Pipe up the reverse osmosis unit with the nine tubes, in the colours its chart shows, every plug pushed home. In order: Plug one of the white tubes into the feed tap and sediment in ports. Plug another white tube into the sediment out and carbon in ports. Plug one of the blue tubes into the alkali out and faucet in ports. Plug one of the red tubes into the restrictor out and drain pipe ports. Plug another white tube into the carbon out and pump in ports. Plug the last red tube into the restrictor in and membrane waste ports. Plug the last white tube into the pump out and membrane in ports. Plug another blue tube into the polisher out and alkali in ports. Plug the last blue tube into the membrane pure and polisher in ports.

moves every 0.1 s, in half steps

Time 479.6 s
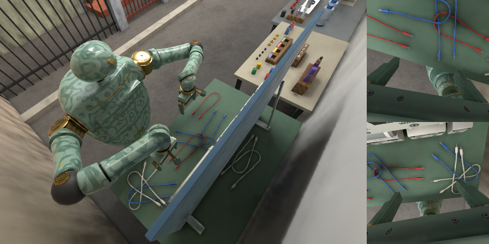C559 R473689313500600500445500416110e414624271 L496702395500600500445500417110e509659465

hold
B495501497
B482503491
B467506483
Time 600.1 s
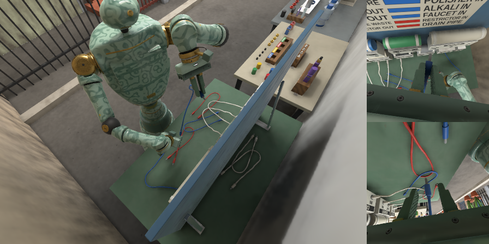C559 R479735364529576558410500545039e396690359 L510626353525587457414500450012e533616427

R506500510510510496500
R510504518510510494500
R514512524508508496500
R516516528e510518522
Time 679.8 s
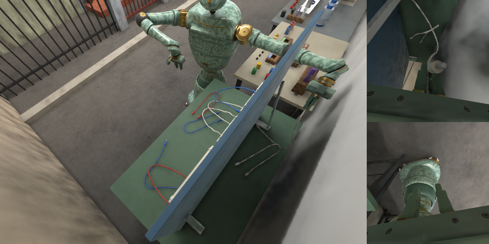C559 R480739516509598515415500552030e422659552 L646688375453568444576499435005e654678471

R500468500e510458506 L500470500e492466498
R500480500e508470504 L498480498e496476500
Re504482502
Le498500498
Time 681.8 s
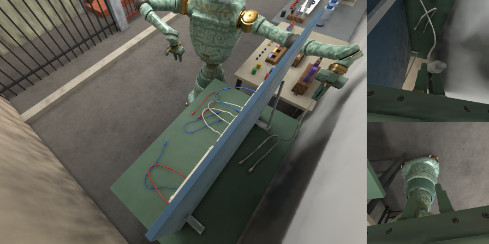C559 R480720516509598515415500552030e427637555 L646669375453568444576500435005e650660469

R500462500e506460506 L500460500e494460500
R500460500e506458506 L500458500e494460500
R500464502e506462506 L500462502e496464500
R500468502e504468506 L500468502e496468502
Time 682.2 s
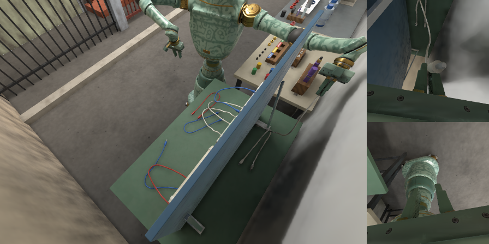C559 R480712516509598515415500552030e428628556 L646660375453568444576500435005e649651469

R500462500e504464506 L500464500e494462500
R500462500e506462506 L500462500e494460502
R500464502e506462506 L500464502e496462500
R500466502e504464504 L500466502e496466500
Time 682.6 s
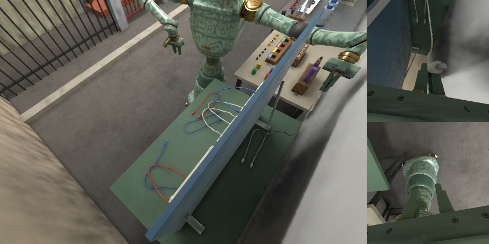C559 R480704516509598515415500552030e429621557 L646653375453568444576500435005e648643468

R500460500e504460504 L500460500e496458500
R500460500e506460504 L500460500e496454500
R500464502e504464504 L500462502e496460500
R500462502e504462504 L500462502e496460500
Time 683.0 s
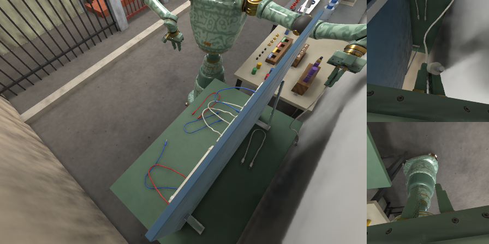C559 R480696516509598515415500552030e430613558 L646645375453568444576500435005e647635468

R500454500e504454504 L498456500e494452498
R500454500e506452504 L498454500e494448498
R500454500e504454504 L500452500e494448500
R500454502e504454504 L500454500e494450500
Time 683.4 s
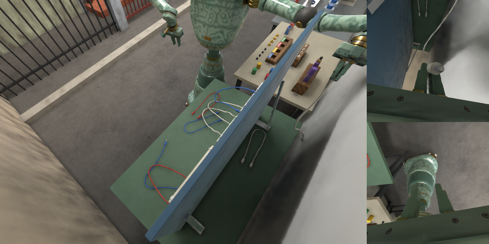C559 R480687516509598515415500552030e431603559 L646635375453568444576500435005e646624468

R500456502e504454504 L500454502e496450500
R500456500e504456502 L500456502e496450500
R500452500e504454504 L500454502e494448498
R500456500e502456504 L500456500e494452498
